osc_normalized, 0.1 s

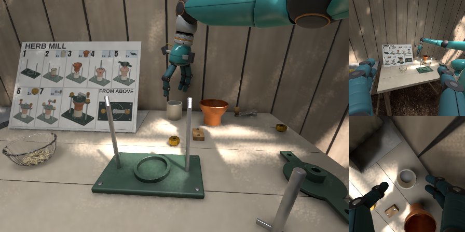R 673 -282 110, 18 9 -98, 44 -90 0, 78, tips 0 -48 145, 12 47 147, -12 47 147. L 247 440 376, 68 -72 -11, -73 -69 0, 126, tips 0 75 145, 12 -74 147, -12 -74 147. Base. Head -26 23. Camera 191 -41 235, 83 -41 -39, -44 -90 0

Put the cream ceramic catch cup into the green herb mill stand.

[0.000, 0.007, -0.047, -0.001, 0.000, 0.006, -0.24, 0.000, 0.000, 0.000, 0.000, 0.000, 0.000, 0.000, 0.000, 0.000, 0.000, 0.000, 0.000, 0.000, 0.000, 0.000, -1.00, 0.000, 0.000, 0.000, 0.000, 0.000, 0.000, 0.000, 0.000, 0.000, 0.000, 0.000, 0.000, 0.000, 0.000]
